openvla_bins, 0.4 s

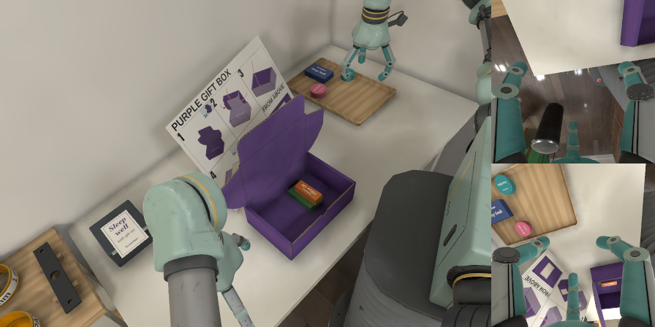R 319 -252 930, 11 61 78, -8 79 -61, 81, tips 0 -49 147, 42 24 147, -42 24 147. L -38 205 572, 13 64 76, 45 -72 53, 142, tips 0 82 147, 71 -41 147, -71 -41 147. Base. Camera 798, -13 -63 -76

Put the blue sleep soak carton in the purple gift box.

75 104 178 131 134 140 146 128 128 128 128 128 128 128 128 128 128 128 128 128 128 128 255 128 128 128 128 128 128 128 128 128 128 128 128
